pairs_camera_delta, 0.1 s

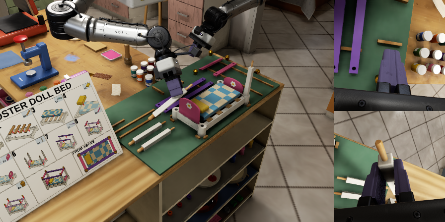R 32 -60 1007, 32 95 1, -23 8 -97, 16. L 106 -246 1370, -55 79 27, -67 -61 42, 0. Base. Camera 817, 1 -78 -63

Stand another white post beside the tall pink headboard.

R: position x=+6 y=-17 z=-10 rotation rx=-0.2 ry=+8.5 rz=-4.5 grip=-16 | L: position x=+0 y=+0 z=+0 grip=+1 | base forward=+0 left=+0 turn_left=+0.0
